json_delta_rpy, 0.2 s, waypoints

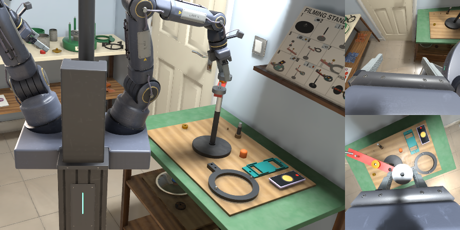R 92 -524 1186, 3 -34 -94, -100 -9 0, 55. L 370 205 1194, 46 -61 -64, -87 -45 -20, 110. Base. Camera -1337 -54 1717, 88 -17 -44, -14 -98 10

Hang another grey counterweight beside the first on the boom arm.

{"right": {"position": {"x": -1.2, "y": 9.2, "z": -5.4}, "rotation": {"roll": -0.3, "pitch": 0.2, "yaw": 0.0}, "grip": 0.41}, "base": {"forward": 0.1, "left": -0.1, "turn_left": 0.0}}
